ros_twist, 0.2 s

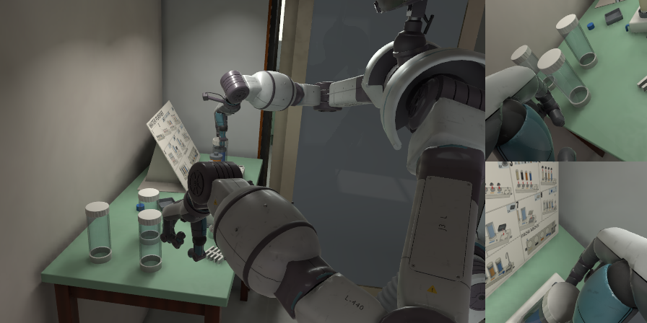R 634 -429 202, 1 1 -100, 35 -94 -1, 35, tips 21 20 153, 22 95 155, 9 56 78. L 562 251 134, 0 0 -100, -85 53 0, 18, tips 24 -31 133, 25 -86 136, 9 -54 93. Base. Camera 315 1028 663, 15 -93 -34, -98 -18 6

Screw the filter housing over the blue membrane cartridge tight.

right_twist: {linear: {x: -0.001, y: -0.002, z: -0.004}, angular: {x: 0.00, y: 0.01, z: 1.03}}
right_gripper: {position: 0.035}
right_thumb: {thumb_x: 0.001, thumb_y: -0.007, thumb_z: 0.000}
right_index: {index_x: 0.000, index_y: 0.000, index_z: 0.000}
right_middle: {middle_x: 0.000, middle_y: 0.000, middle_z: 0.000}
left_twist: {linear: {x: 0.000, y: 0.000, z: 0.000}, angular: {x: 0.00, y: 0.00, z: 0.00}}
left_gripper: {position: 0.018}
left_thumb: {thumb_x: 0.000, thumb_y: 0.000, thumb_z: 0.000}
left_index: {index_x: 0.000, index_y: 0.000, index_z: 0.000}
left_middle: {middle_x: 0.000, middle_y: 0.000, middle_z: 0.000}
cmd_vel: {linear: {x: 0.000, y: 0.000}, angular: {z: 0.00}}
